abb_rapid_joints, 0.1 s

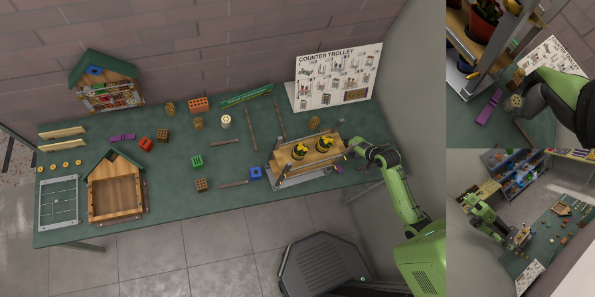R joints 1 0 108 -68 -12, 502 -161 140, 9 -12 -99, 98 16 7, 31, tips 15 24 124, 24 70 125, 6 70 125, -10 40 66. Torso joints 815. Base. Camera 248 539 1381, 36 -14 -92, -38 -93 -1
MoveAbsJ [1.4,-0.1,108.4,-68.3,-11.6], vmax, fine, tool0;
g_MoveTo 30.9;
Set_thumb [15.0,24.1,124.0];
Set_index [23.8,70.0,125.1];
Set_middle [6.4,70.0,124.9];
Set_ring [-9.9,40.2,65.9];
Set_torso [815.4];
Set_base [0.0,0.0,0.0];

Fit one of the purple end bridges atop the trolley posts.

MoveAbsJ [1.5,-2.3,102.7,-62.6,-11.6], vmax, fine, tool0;
g_MoveTo 31.3;
Set_thumb [15.2,23.9,123.9];
Set_index [23.8,70.1,125.1];
Set_middle [6.3,70.1,124.9];
Set_ring [-9.9,40.1,65.3];
